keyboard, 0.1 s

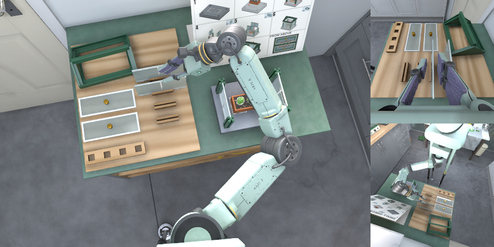R -51 875 357, -75 65 -14, -19 0 98, 23. Base. Camera 1035, 1 98 22, 100 -1 0

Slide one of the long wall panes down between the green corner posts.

> a6 f7 s1
